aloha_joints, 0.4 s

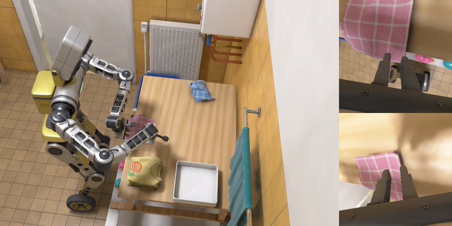R joints 81 42 -92 90 -76 64 46, 481 -112 891, -3 45 -89, -8 -89 -45, 18. L joints 81 -15 -98 86 -110 107 90, 345 -86 884, 26 34 -90, -14 -91 -38, 18. Torso joints 402. Base. Camera 545 -1208 2484, 2 62 -78, 100 2 4
[1.406, -0.258, -1.710, 1.496, -1.924, 1.863, 1.564, 0.17, 1.412, 0.728, -1.597, 1.563, -1.328, 1.122, 0.809, 0.16, 0.402, 0.000, 0.000, 0.000]

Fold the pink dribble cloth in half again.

[1.520, -0.111, -1.696, 1.693, -1.858, 1.704, 1.437, 0.17, 1.513, 0.725, -1.646, 1.646, -1.426, 1.172, 1.109, 0.16, 0.404, 0.000, 0.000, 0.000]
